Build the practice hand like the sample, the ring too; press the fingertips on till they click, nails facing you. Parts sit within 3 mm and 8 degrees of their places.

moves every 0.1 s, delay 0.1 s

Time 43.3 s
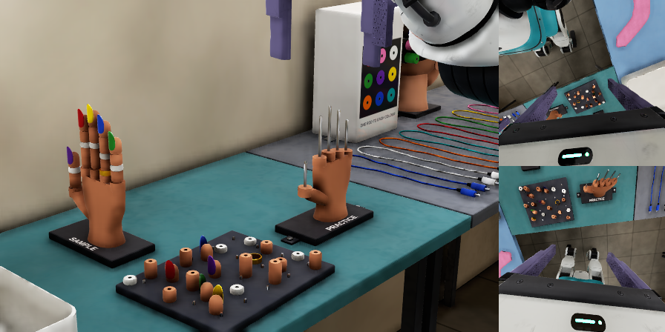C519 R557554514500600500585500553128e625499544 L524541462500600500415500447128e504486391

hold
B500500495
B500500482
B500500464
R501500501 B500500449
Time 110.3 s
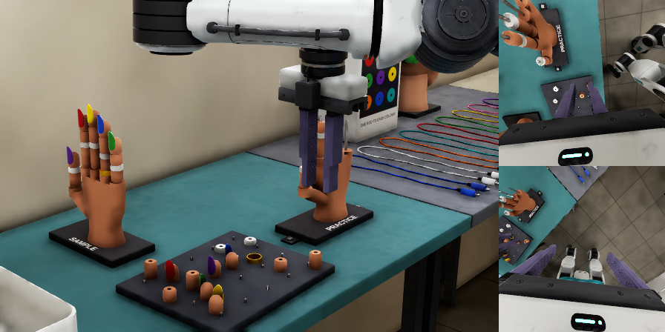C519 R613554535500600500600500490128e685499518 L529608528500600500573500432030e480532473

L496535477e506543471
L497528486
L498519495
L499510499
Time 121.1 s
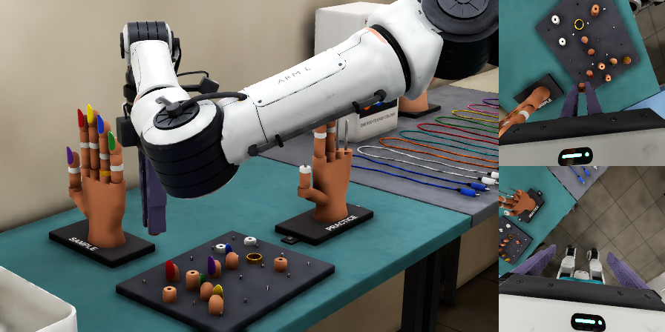C519 R613554535500600500600500490128e685499518 L469613515500600501540501408017e486562442

L533473529500495499500e488477524
L538479532500494499500e488472526
L539482533500493499500e490472531
L539482533500493499500e492471533
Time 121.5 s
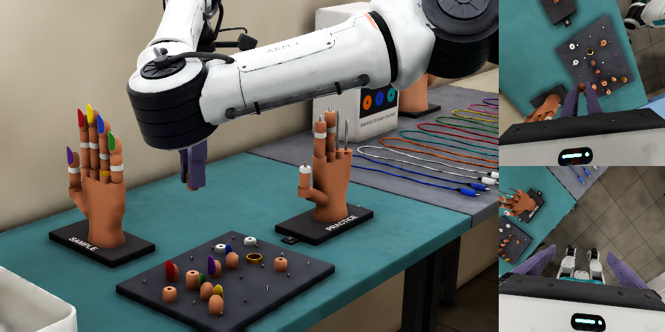C519 R613554535500600500600500490128e685499518 L484602527499600500547500412017e482553453

L539482533501493499500e494465533
L539482533501492500500e498461535
L539482533501492499500
L539481534501492499500
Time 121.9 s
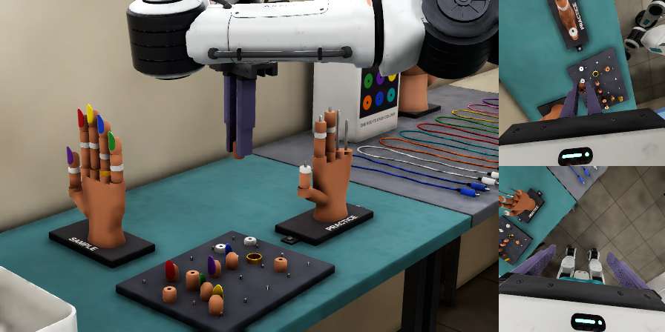C519 R613554535500600500600500490128e685499518 L501594541499600499557500418017e479537468

L539482534501492499500
L539482534501492499500
L538482534501493499500
L538481534501493499500
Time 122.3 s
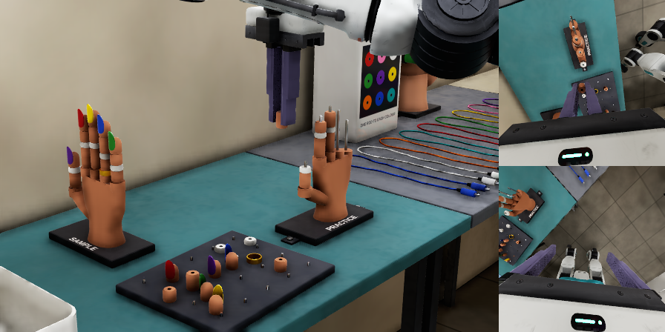C519 R613554535500600500600500490128e685499518 L518586555500600499566500425017e485518485

L539482534501494500500
L538485532501495500500
L534489529501497499500
L525498523501498499500e520495523
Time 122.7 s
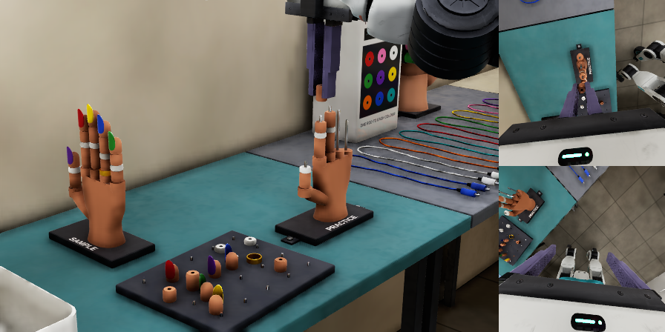C519 R613554535500600500600500490128e685499518 L535579569499600500572500431017e497505502

L517508515e513502517
L508516507
L502517503
L500514500
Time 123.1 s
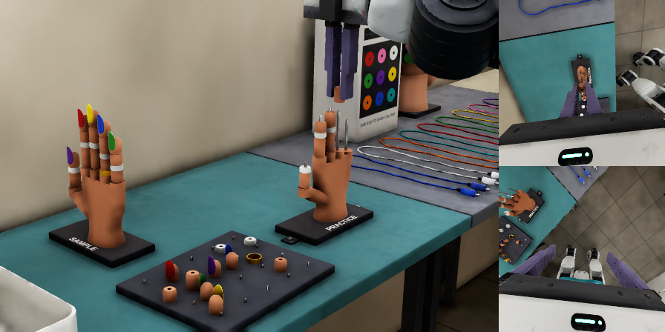C519 R613554535500600500600500490128e685499518 L541583574500600500573500432017e504505509

L500510500
hold
hold
hold
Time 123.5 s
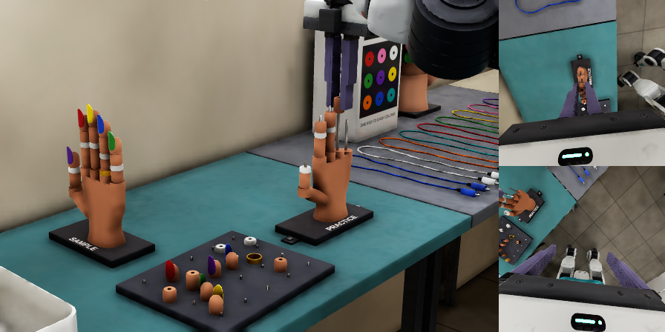C519 R613554535500600500600500490128e685499518 L541586574500600500573500432017e504506510

L500505500
L500512500e502500502
L500519500e504498504
L500523500e505499505
L500526500
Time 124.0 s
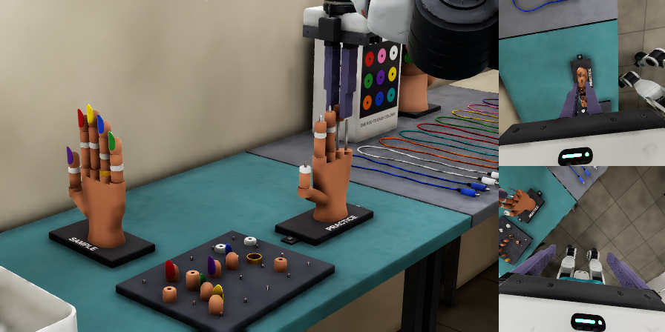C519 R613554535500600500600500490128e685499518 L541591574500600500573500432017e505506511

L500525500
L500520500
L500514500500500500513
L500507500
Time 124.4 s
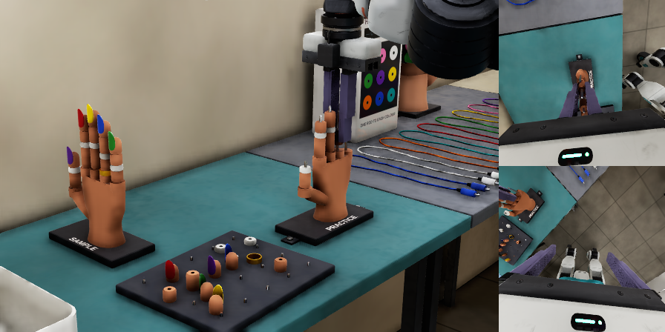C519 R613554535500600500600500490128e685499518 L541601574500600500573500432017e506508513

hold
hold
hold
hold
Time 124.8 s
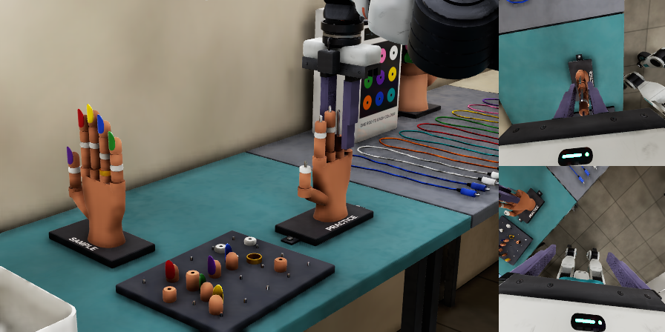C519 R613554535500600500600500490128e685499518 L541603574500600500573500432030e506509513

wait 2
L500493500
L500484500
L500471500
L500461500
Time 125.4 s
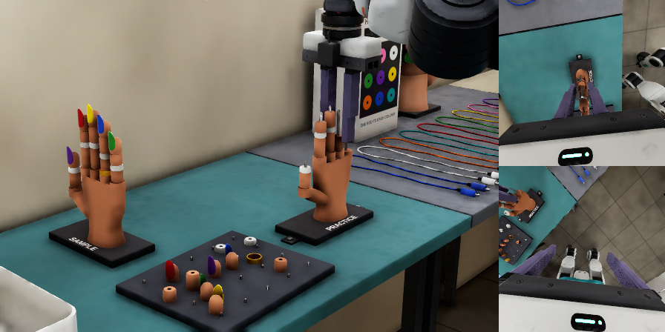C519 R613554535500600500600500490128e685499518 L541598574500600500573500432030e506507513

L499458499
L496461495
L490473487499502500500e489495484
L484489478499504500504e480503478
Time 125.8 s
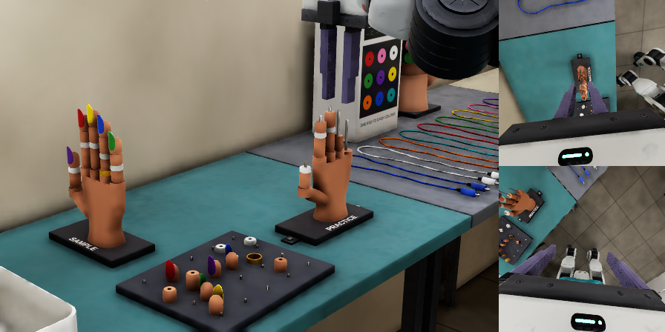C519 R613554535500600500600500490128e685499518 L540581573500600501573500432030e505501508

L477505469500510500500e473511472
L473515464500517500500e469519467
L473524463500523500500e470527466
L474530465499526501500e474531468
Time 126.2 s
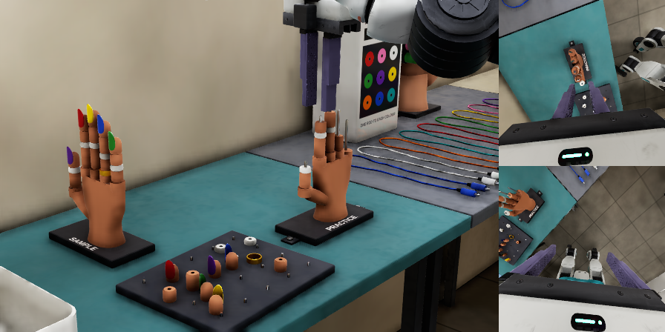C519 R613554535500600500600500490128e685499518 L529584559501600501558500419034e494506496

L475531466499528501500
L475531466499529500500
L476531465499530500500
L476531466500529500500
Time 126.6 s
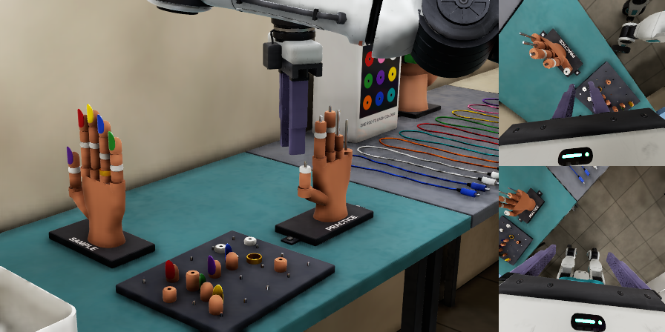C519 R613554535500600500600500490128e685499518 L518598545501600500520500402034e483521481

L475532466500527501500
L476533467499524501500e502555459
L480534472499519501500e506539466
L484534478499513501500e506524472
